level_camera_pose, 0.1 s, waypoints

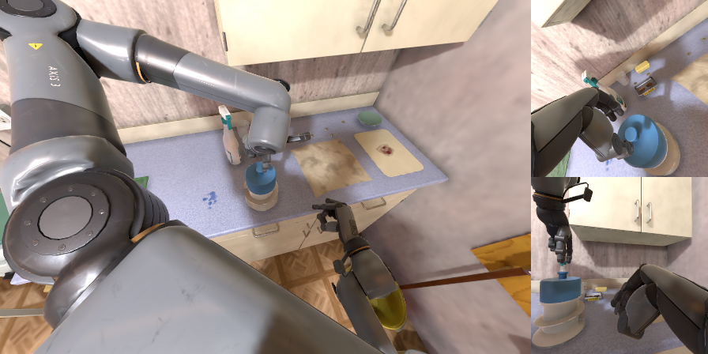R 165 514 252, -56 56 61, 29 -55 78, 0, tips 24 44 81, 24 47 124, 6 44 75, -13 40 67. L -16 419 371, 0 100 0, 37 0 -93, 50, tips 17 -13 123, 27 -80 125, 6 -79 124, -13 -40 64. Base. Head 30 54. Camera 644, 0 81 59, 100 0 0
R541629313444556561529445578000t500500500i500500500m500500500r500500500 L496605343500600500537500407050t500500500i500500500m500500500r500500500 B500500500 E500500

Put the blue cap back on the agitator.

Ri500499500m500499500r500499500 L491594333500600500536500407053i500499500m500499500r500500503 B499500500 E498500
